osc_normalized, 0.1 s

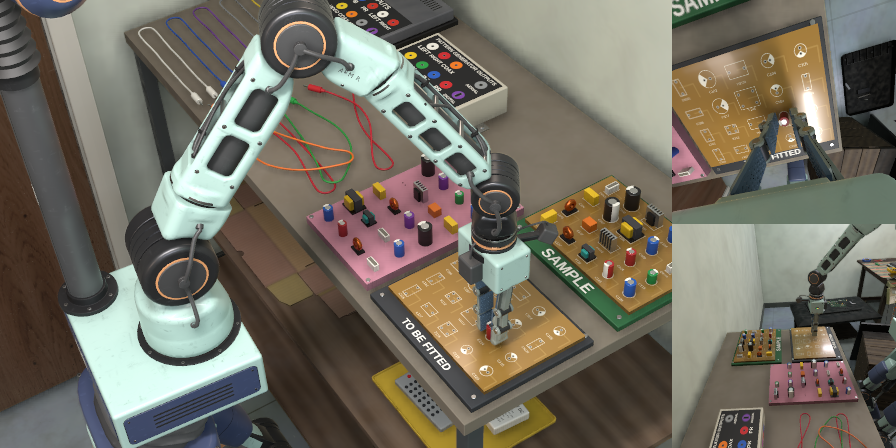R 450 -143 32, 1 0 -100, 7 -100 0, 23. Camera -176 -1094 1312, 28 68 -68, 89 -44 -7

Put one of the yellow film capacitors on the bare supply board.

[0.000, 0.000, 0.015, 0.000, 0.000, 0.000, 0.57]
